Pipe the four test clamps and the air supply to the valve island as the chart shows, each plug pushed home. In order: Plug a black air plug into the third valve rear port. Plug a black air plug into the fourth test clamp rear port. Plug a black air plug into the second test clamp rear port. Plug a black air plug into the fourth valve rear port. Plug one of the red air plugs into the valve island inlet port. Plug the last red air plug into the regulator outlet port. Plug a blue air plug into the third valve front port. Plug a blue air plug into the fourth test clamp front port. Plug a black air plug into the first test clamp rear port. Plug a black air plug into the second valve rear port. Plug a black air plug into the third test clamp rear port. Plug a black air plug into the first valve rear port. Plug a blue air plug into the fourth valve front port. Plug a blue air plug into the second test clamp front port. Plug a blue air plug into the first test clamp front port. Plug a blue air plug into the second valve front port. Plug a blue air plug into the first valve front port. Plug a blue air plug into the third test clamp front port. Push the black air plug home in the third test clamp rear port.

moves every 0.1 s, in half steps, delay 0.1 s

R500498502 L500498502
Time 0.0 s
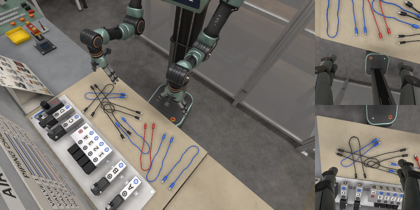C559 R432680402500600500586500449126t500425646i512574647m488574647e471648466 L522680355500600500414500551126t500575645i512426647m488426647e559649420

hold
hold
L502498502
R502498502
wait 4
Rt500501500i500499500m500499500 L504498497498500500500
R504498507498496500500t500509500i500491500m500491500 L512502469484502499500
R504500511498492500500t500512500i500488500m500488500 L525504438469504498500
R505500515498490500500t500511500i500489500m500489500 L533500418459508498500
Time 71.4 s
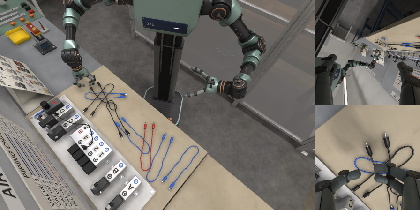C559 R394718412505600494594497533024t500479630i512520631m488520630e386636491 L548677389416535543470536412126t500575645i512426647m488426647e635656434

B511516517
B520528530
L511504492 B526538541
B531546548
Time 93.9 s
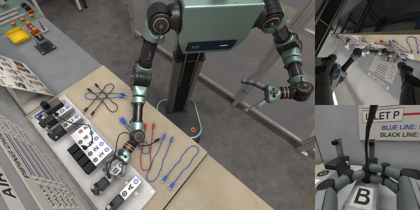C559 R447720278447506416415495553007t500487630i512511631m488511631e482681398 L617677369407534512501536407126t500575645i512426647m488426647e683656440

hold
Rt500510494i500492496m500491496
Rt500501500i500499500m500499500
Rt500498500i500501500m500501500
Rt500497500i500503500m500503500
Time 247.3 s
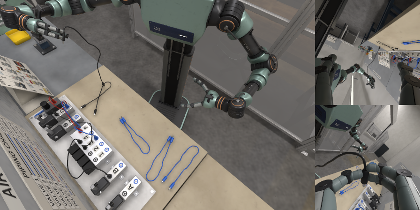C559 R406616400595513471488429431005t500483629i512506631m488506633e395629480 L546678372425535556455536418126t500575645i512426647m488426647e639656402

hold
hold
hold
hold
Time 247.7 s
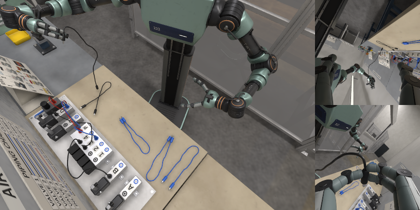C559 R406616400595513471488429431005t500483629i512506631m488506633e395629480 L546678372425535556455536418126t500575645i512426647m488426647e639656402

hold
hold
hold
hold
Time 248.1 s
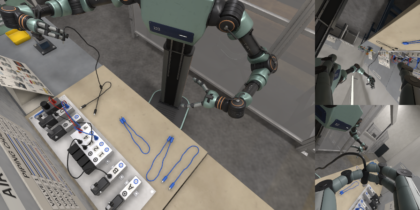C559 R406616400595513471488429431005t500483629i512506631m488506633e395629480 L546678372425535556455536418126t500575645i512426647m488426647e639656402

hold
hold
hold
hold
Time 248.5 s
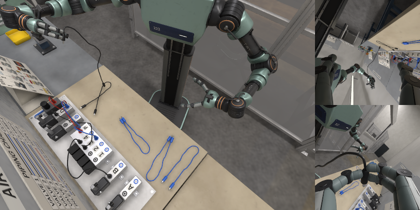C559 R406616400595513471488429431005t500483629i512506631m488506633e395629480 L546678372425535556455536418126t500575645i512426647m488426647e639656402

hold
hold
hold
hold
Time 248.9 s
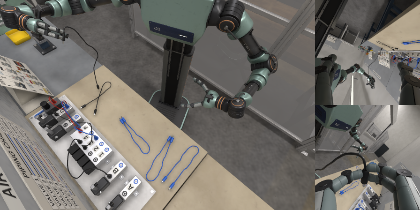C559 R406616400595513471488429431005t500483629i512506631m488506633e395629480 L546678372425535556455536418126t500575645i512426647m488426647e639656402

hold
hold
hold
hold
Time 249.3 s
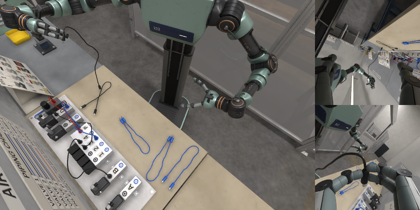C559 R406616400595513471488429431005t500483629i512506631m488506633e395629480 L546678372425535556455536418126t500575645i512426647m488426647e639656402

hold
hold
B500501500
B502505501
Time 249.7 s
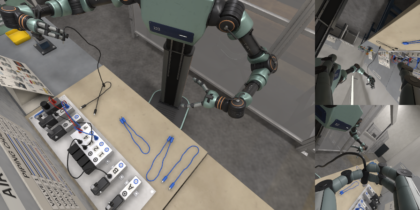C559 R406616400595513471488429431005t500483629i512506631m488506633e395629480 L546678372425535556455536418126t500575645i512426647m488426647e639656402

B506514504
B511524507
B515533509
B518542511
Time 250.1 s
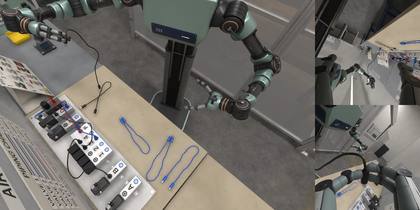C559 R411617394595513472489428431005t500483629i512506631m488506633e398629475 L551677368424535555457536417126t500575645i512426647m488426647e643656399

B521550513
B524555514
B525559516
B526562517
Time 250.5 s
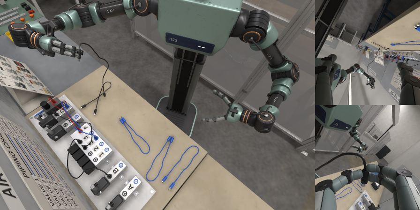C559 R431616371596513476492429430005t500483629i512506631m488506633e413629454 L572678351422535552460536416126t500575645i512426647m488426647e661656387

B527564517
B528564517
B527564517
R504498501 B525560516
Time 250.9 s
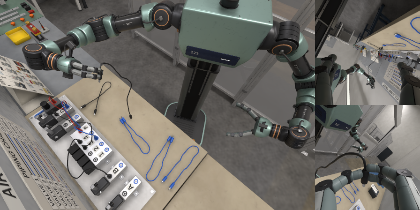C559 R456616346597513480495429430005t500483629i512506631m488506633e434629428 L598678333420535548464536414126t500575645i512426647m488426647e685656373

B524557515
B521549513
B519544512
B516536510
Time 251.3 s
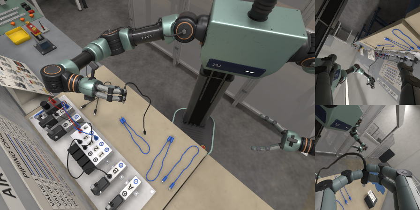C559 R479616325598513485499429430005t500483629i512506631m488506633e454628406 L622678318418534545468536413126t500575645i512426647m488426647e707656362

B512526507
B507517505
hold
hold
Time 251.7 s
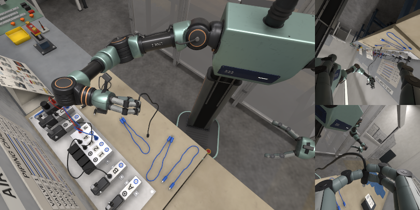C559 R490616315598513487500429430005t500483629i512506631m488506633e464628394 L632678311417534543469536412126t500575645i512426647m488426647e718656356

hold
hold
hold
hold
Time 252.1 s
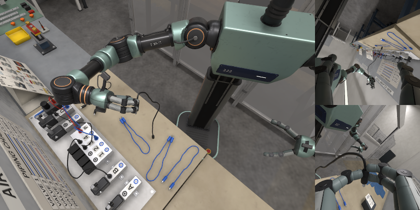C559 R488617317598513486500429430005t500483629i512506631m488506633e464629394 L631678312417535543469536412126t500575645i512426647m488426647e718656357

hold
hold
hold
hold
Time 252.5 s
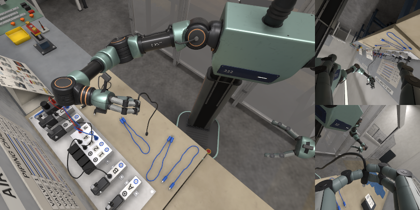C559 R489616316598513486500429430005t500483629i512506631m488506633e464629394 L631678312417534543469536412126t500575645i512426647m488426647e718656356

hold
hold
hold
hold
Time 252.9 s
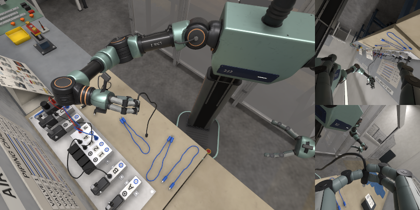C559 R489616316598513486500429430005t500483629i512506631m488506633e464629394 L631678312417535543469536412126t500575645i512426647m488426647e718656356

hold
hold
hold
hold
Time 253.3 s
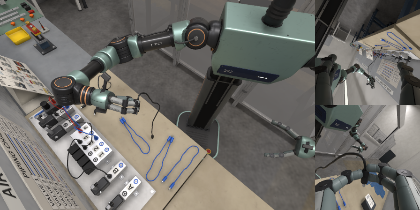C559 R489616316598513486500429430005t500483629i512506631m488506633e464629394 L631678312417535543469536412126t500575645i512426647m488426647e718656356

hold
hold
hold
hold
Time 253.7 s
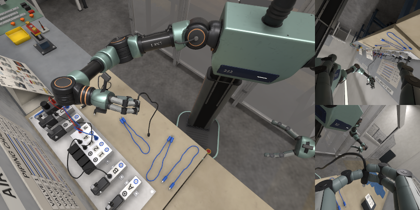C559 R489616316598513486500429430005t500483629i512506631m488506633e464629394 L631678312417535543469536412126t500575645i512426647m488426647e718656356

hold
hold
hold
hold
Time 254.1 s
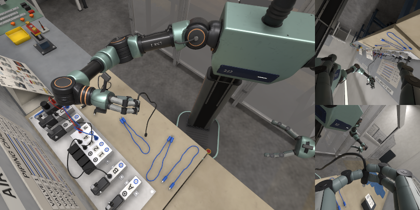C559 R489616316598513486500429430005t500483629i512506631m488506633e464629394 L631678312417535543469536412126t500575645i512426647m488426647e718656356

hold
hold
hold
hold
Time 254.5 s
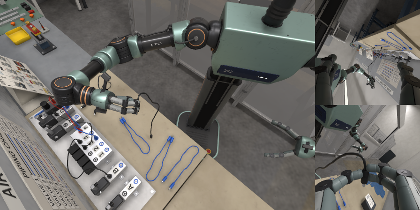C559 R489616316598513486500429430005t500483629i512506631m488506633e464629394 L631678312417535543469536412126t500575645i512426647m488426647e718656356

hold
hold
hold
hold
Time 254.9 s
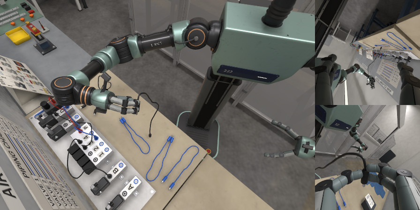C559 R489616316598513486500429430005t500483629i512506631m488506633e464629394 L631678312417535543469536412126t500575645i512426647m488426647e718656356

hold
hold
hold
hold
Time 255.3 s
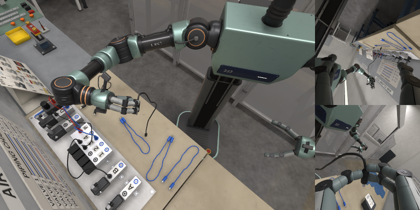C559 R489616316598513486500429430005t500483629i512506631m488506633e464629394 L631678312417535543469536412126t500575645i512426647m488426647e718656356

hold
hold
hold
hold
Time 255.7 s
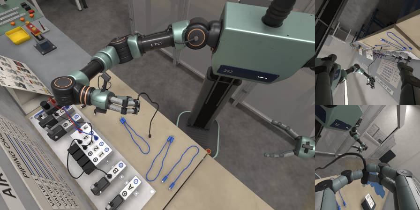C559 R489616316598513486500429430005t500483629i512506631m488506633e464629394 L631678312417535543469536412126t500575645i512426647m488426647e718656356

hold
hold
hold
hold
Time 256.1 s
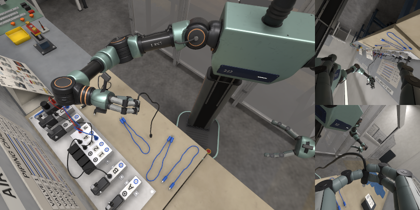C559 R489616316598513486500429430005t500483629i512506631m488506633e464629394 L631678312417535543469536412126t500575645i512426647m488426647e718656356

R503520504
R503544504
R500564502
R500572502
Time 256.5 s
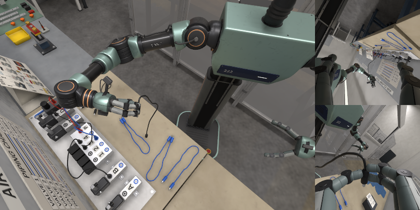C559 R489623316598513486500429430005t500483629i512506631m488506633e465630395 L631678312417535543469536412126t500575645i512426647m488426647e718656356

R502580502
R502584500500502500500
R501574484503508493500
R497560466506518489500
